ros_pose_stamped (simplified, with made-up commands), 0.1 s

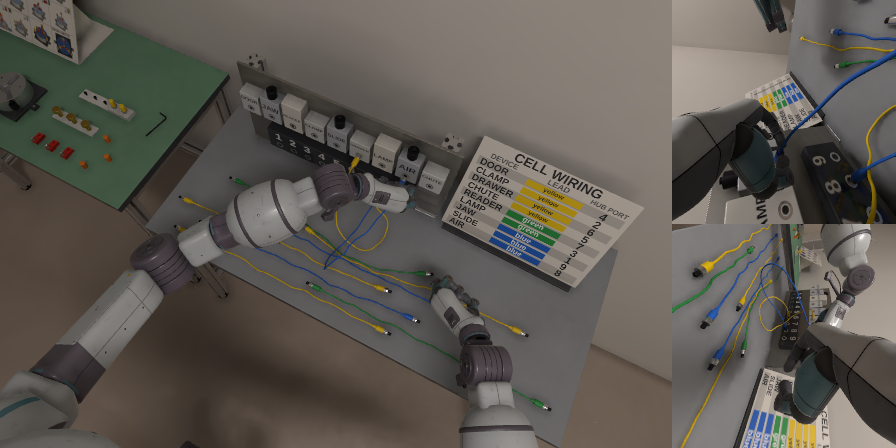R 808 -383 159, 78 -13 -61, 21 97 7, 7, tips 24 39 133, 26 77 135, 8 55 93. L 985 -132 202, 79 0 -62, 1 100 0, 5, tips 24 -40 133, 31 -75 135, 9 -55 84. Base. Camera 365 -266 1279, 37 20 -91, 46 -89 0
right_pose: {position: {x: 0.8081, y: -0.3833, z: 0.1590}, orientation: {x: 0.112, y: 0.891, z: -0.016, w: 0.439}}
right_gripper: {position: 0.0067}
right_thumb: {thumb_x: 0.0238, thumb_y: 0.0388, thumb_z: 0.1329}
right_index: {index_x: 0.0263, index_y: 0.0771, index_z: 0.1353}
right_middle: {middle_x: 0.0083, middle_y: 0.0547, middle_z: 0.0927}
left_pose: {position: {x: 0.9846, y: -0.1316, z: 0.2024}, orientation: {x: 0.004, y: 0.899, z: 0.000, w: 0.437}}
left_gripper: {position: 0.0050}
left_thumb: {thumb_x: 0.0244, thumb_y: -0.0398, thumb_z: 0.1330}
left_index: {index_x: 0.0305, index_y: -0.0755, index_z: 0.1351}
left_middle: {middle_x: 0.0088, middle_y: -0.0550, middle_z: 0.0837}
base: {forward: 0.0000, left: 0.0000, turn_left: 0.000}

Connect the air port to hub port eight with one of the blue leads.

right_pose: {position: {x: 0.8079, y: -0.3831, z: 0.1592}, orientation: {x: 0.112, y: 0.891, z: -0.016, w: 0.439}}
right_gripper: {position: 0.0068}
right_thumb: {thumb_x: 0.0238, thumb_y: 0.0384, thumb_z: 0.1332}
right_index: {index_x: 0.0258, index_y: 0.0775, index_z: 0.1350}
right_middle: {middle_x: 0.0080, middle_y: 0.0551, middle_z: 0.0929}
left_pose: {position: {x: 0.9845, y: -0.1313, z: 0.2026}, orientation: {x: 0.005, y: 0.899, z: -0.001, w: 0.437}}
left_gripper: {position: 0.0009}
left_thumb: {thumb_x: 0.0244, thumb_y: -0.0444, thumb_z: 0.1335}
left_index: {index_x: 0.0270, index_y: -0.0735, index_z: 0.1356}
left_middle: {middle_x: 0.0088, middle_y: -0.0542, middle_z: 0.0932}
base: {forward: 0.0001, left: 0.0000, turn_left: 0.000}
